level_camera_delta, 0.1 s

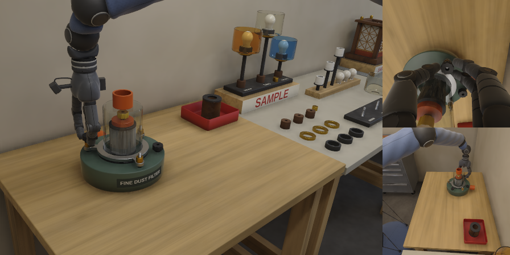R -241 455 878, 1 100 0, -47 1 88, 27, tips 0 -25 176, 15 24 178, -15 24 178. Camera 1345, 3 43 90, 100 -7 0

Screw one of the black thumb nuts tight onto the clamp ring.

R500499500500495500490t500505500i500496500m500495500
